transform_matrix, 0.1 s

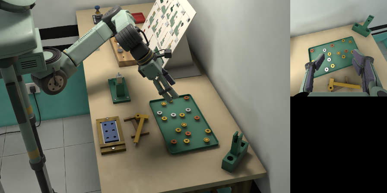R 632 -300 182, 53 -21 -82, -36 -93 0, 80. Base. Camera 245 -1262 939, 23 76 -61, 95 -30 -2
matrix: 0.764 -0.361 0.535 0.632 -0.295 -0.933 -0.208 -0.300 0.574 0.001 -0.819 0.182; gripper: 0.080
base: 0.000 0.000 0.000

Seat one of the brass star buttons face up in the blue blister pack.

matrix: 0.764 -0.361 0.535 0.633 -0.295 -0.933 -0.208 -0.299 0.574 0.001 -0.819 0.181; gripper: 0.040
